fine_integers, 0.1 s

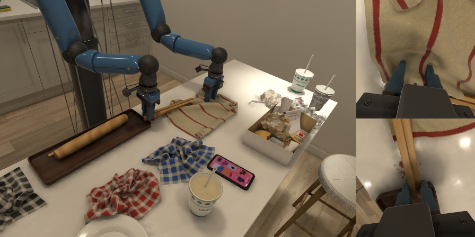R 479 -56 961, 0 0 -100, 99 -11 0, 22. L 553 288 933, 0 0 -100, -1 -100 0, 40. Base. Camera 1045 -562 1560, -49 61 -63, 73 68 9
47896,-5610,96129,23401,20950,31,2234,55259,28809,93328,31414,-86,62,4000,0,0,0

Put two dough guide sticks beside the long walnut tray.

47900,-6144,96215,23407,20955,22,4,55215,28944,92820,31425,-76,33,3999,1,5,1
